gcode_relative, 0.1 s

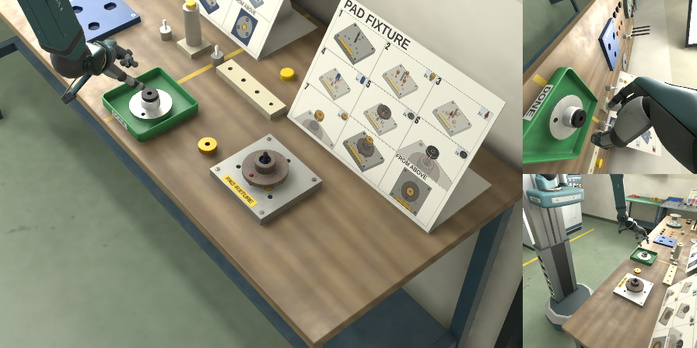R 574 323 111, 62 -17 -76, 26 96 0, 37, tips 15 11 124, 15 82 125, 7 44 74. Camera 112 -961 1320, 34 56 -75, 85 -52 -1

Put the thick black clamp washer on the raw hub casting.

G91 G1 X3.6 Y-1.3 Z-13.5 A0.0 B0.0 C-0.4 S31.6
M100 (thumb) 0.0 1.0 0.0
M100 (index) 0.0 -2.1 0.0
